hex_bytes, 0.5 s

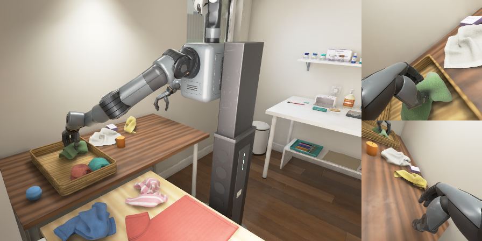R -127 506 1555, -1 100 -1, -100 0 7, 44, tips 17 17 124, 26 77 125, 6 77 124, -15 78 121. L -566 578 1090, -1 100 2, 75 2 -66, 19, tips 18 -32 123, 25 -67 124, 6 -67 124, -14 -64 122. Base. Camera 1378, 1 36 93, 100 -2 0

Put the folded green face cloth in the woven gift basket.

8008008008008008008B98008008008008008008008008008008008008058098A07FD803817F53800800800800800800800800800800800800800800800
